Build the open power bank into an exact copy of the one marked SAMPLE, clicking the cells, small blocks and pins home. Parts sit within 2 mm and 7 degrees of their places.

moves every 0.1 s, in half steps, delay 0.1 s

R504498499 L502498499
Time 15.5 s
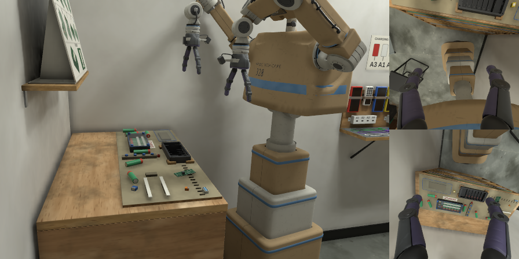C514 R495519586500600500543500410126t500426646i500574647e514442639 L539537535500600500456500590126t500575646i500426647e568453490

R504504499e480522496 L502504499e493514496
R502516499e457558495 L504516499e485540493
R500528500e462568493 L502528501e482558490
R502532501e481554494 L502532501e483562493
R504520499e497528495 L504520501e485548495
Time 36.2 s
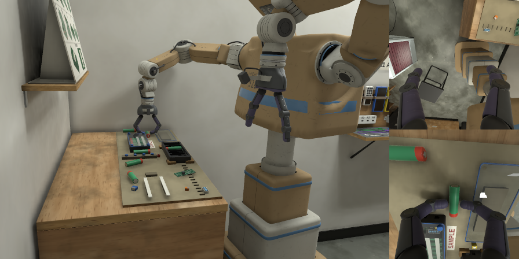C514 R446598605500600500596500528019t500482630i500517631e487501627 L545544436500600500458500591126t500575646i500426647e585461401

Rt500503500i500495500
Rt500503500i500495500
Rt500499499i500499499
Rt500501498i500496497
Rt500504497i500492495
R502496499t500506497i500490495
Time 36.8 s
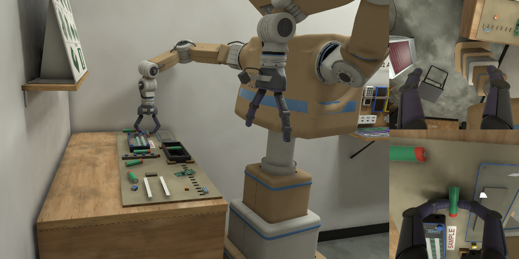C514 R446598605500600500596500528012t500484630i500513631e487501627 L545544436500600500458500591126t500575646i500426647e585461401

R502484499
R503470497t500507496i500490495
R507450492498506499500i500489494
R512438481496514499500
R530454449494532498500
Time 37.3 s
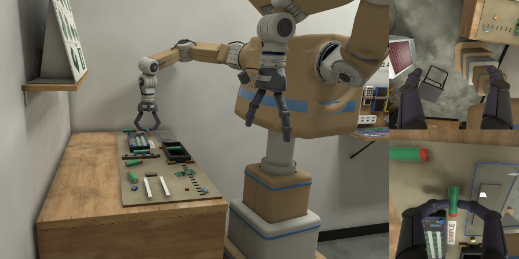C514 R446593604500600500597500526012t500484630i500513631e489499628 L545544436500600500458500591126t500575646i500426647e585461401

R547476416493548496500
R556490398490556493500
R557496396490558493500
R557498396488558490500
R557496394489558488500
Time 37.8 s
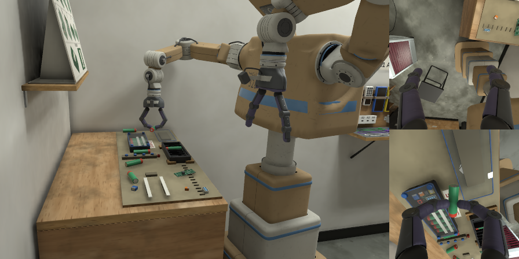C514 R457587583502600492599497485012t500484630i500513631e488498627 L545544436500600500458500591126t500575646i500426647e585461401

R558496392489558488500
R557498394490558486500e472504456
R559498397490558484500e470500449
R557498396490556484500
R557498394490556484500
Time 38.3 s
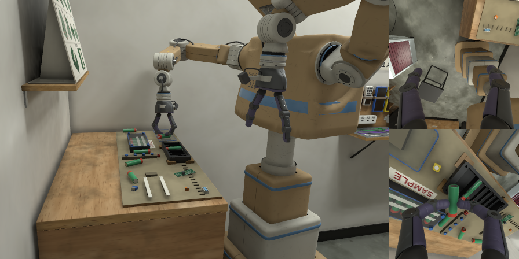C514 R472586555505598482576485436012t500484630i500513631e481499616 L545544436500600500458500591126t500575646i500426647e585461401

R556498400491554483500
R553498409493550483500
R544500424494542486500e483510440
R532504445495530490500
R521508467496520493500
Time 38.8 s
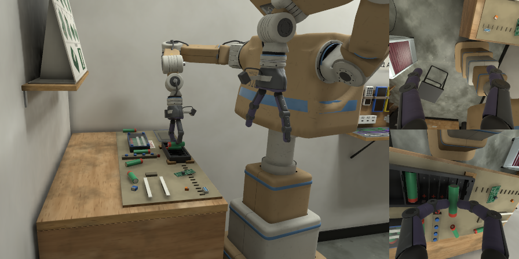C514 R485587529508596473536472411012t500484630i500513631e475502599 L545544436500600500458500591126t500575646i500426647e585461401

R511508485497510495500
R503512497498504499500
R502510501
R502506501
hold
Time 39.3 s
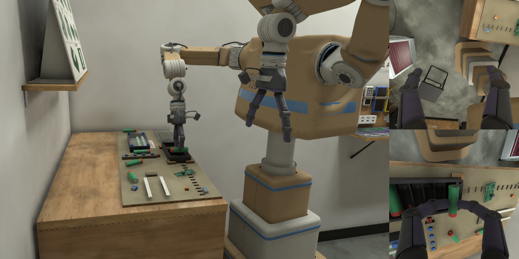C514 R488590524508595470526469408012t500484630i500513631e474505595 L545544436500600500458500591126t500575646i500426647e585461401

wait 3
R501498502
hold
R501500502
R501498502
hold
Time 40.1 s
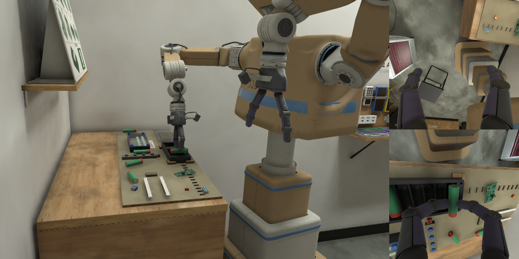C514 R488591525508595470526469409012t500484630i500513631e474506595 L545544436500600500458500591126t500575646i500426647e585461401

hold
R502504499498502508500
R501512496495502515500
R504510499496502511500
R506504502
R504504501501500496500
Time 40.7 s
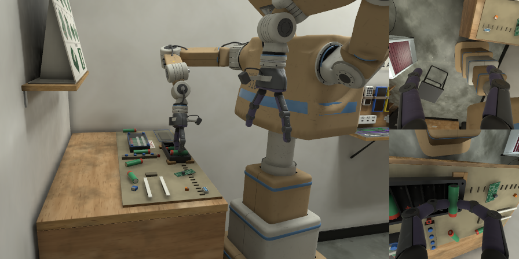C514 R488593524501595468527469409012t500484630i500513631e474507595 L545544436500600500458500591126t500575646i500426647e585461401

R502506501503500490500
R500506500503500490500
R500506500502500492500t500506498i500492496
Rt500502499i500497499
Rt500499500i500501500
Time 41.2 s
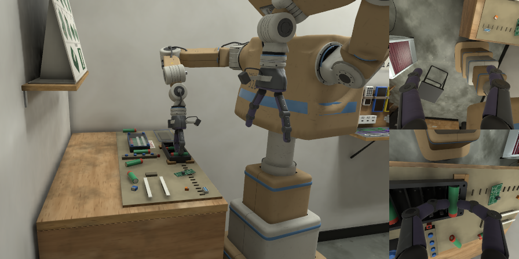C514 R488595524507595470525469408012t500484630i500513631e474509595 L545544436500600500458500591126t500575646i500426647e585461401

Rt500497500i500502500
hold
Rt500500499i500503500
R502496501t500501500
R502488499
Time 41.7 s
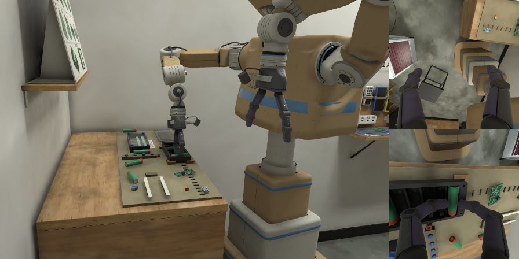C514 R488595524507595470525469408016t500482630i500515631e474509595 L545544436500600500458500591126t500575646i500426647e585461401

R504480495t500501500
R506482487506498500500
R507490483510498501500
R506504487508500502500
R503516497
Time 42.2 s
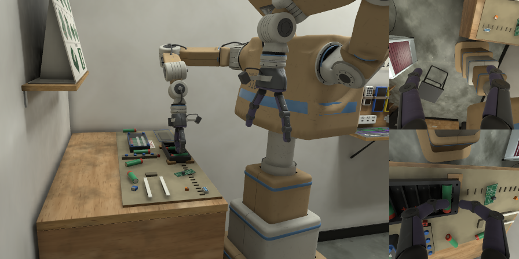C514 R489592521507596474526473407016t500483630i500516631e473506589 L545544435500600500458500591126t500575646i500426647e585461401

R503520503
R503520503
R502514501
Rt500498503
Rt500497504
Rt500497505
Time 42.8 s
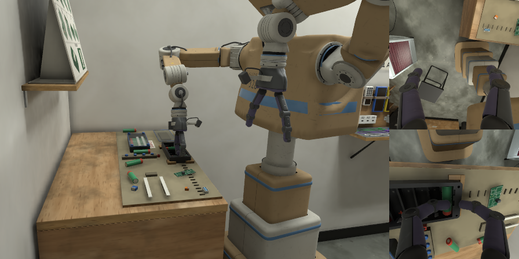C514 R489595522507597475526474407014t500485627i500516630e473508588 L545544436500600500458500591126t500575646i500426647e585461401

R502506499t500496506
R502498499
R501488498t500492506i500503501
R487476494502494501500t500491505i500503500
R469466491505486504500e500466481
R443474482510478507500t500500498e499464456
